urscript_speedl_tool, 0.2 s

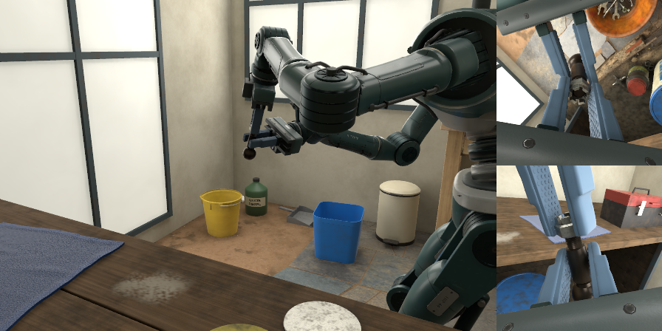R 5 218 988, -85 1 -52, -49 -37 79, 20. L 16 179 976, -17 92 34, 0 35 -94, 21. Camera 382, 0 28 96, 100 1 0

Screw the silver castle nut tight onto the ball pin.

speedl(in_tool([0.000, 0.000, 0.000, 0.00, 0.00, 0.00]), a=5) # right
rq_move(255) # right
speedl(in_tool([-0.001, -0.004, 0.002, 0.00, -0.01, 2.04]), a=5) # left
rq_move(255) # left
